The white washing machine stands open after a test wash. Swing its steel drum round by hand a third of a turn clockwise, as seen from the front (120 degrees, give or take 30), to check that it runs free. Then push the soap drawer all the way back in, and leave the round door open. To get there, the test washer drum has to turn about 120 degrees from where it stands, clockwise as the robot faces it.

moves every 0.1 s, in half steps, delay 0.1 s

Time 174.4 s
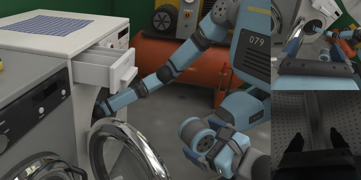C529 R440691548454531583518411543075e549632535 L547602370440514579568457559094e666630311

R489526540499502499500
R496516524
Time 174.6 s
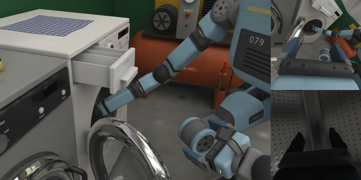C529 R438695553456531584518411542075e544630532 L547602370440514579568457559094e666630311

R499508513499500499500
R497502506
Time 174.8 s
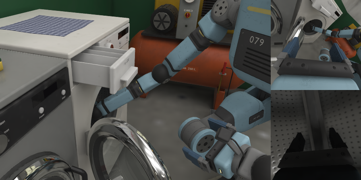C529 R438696556456532584518412543075e543630531 L547602370440514579568457559094e666630311

R499500501
hold
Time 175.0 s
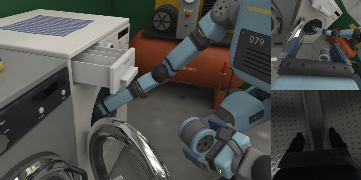C529 R438697556456532584518412543075e542629531 L547602370440514579568457559094e666630312

R500500500500500500460
R500500500500500500460
R500500500500500500460
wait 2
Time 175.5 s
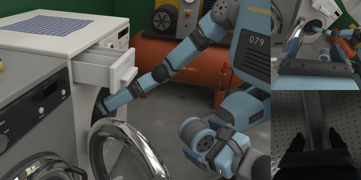C529 R438697556456532584518412543075e542629531 L547602370440514579568457559094e666630312

hold
R500500500500500500466
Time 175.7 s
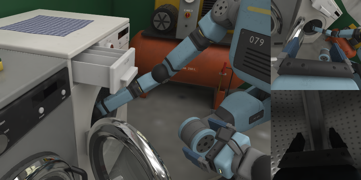C529 R438697556456532584518412543067e542629531 L547602370440514579568457559094e666630312

hold
hold
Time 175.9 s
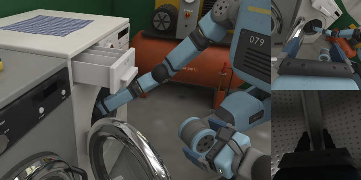C529 R438696556456532584518412543041e542629531 L547602370440514579568457559094e666630312

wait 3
R500506497497500500500
R499514493492500503500
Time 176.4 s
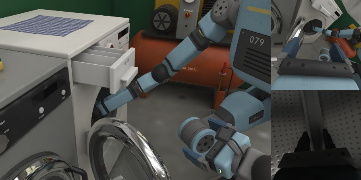C529 R438697556456532584518412543041e542629531 L547602370440514579568457559094e666630312

R496526484483498506500
R494534477477498509500
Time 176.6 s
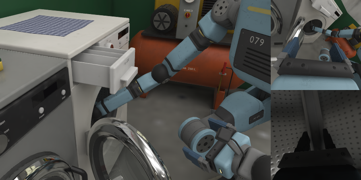C529 R438698555456534583519413546041e542629531 L547601370440514579568457559094e666630312

R491540469472498509500
R488544463468498510500
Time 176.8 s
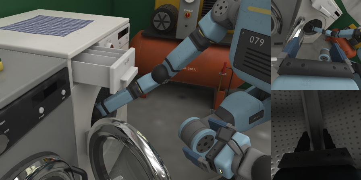C529 R437701553454540579522418554041e542630529 L547602370440514579568457559094e666630312

R488544458466498512500
R487540456466498512500
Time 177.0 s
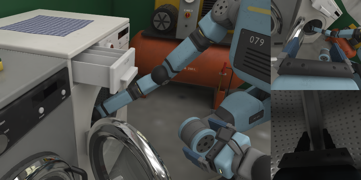C529 R436706549451547573525427563041e541630527 L547601370440514579568457559094e666630312

R487536456468498510500
R487534453468498510500
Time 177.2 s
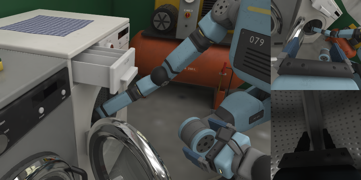C529 R434711544448554566528437573041e540630524 L547602370440514579568457559094e666630312

R486530449465498510500
R484526448465498510500
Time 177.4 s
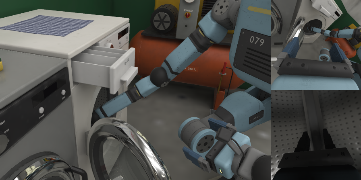C529 R432714538445560559530448580041e539630521 L547601370440514579568457559094e666630312

R484522448466498512500
R484520445466498512500
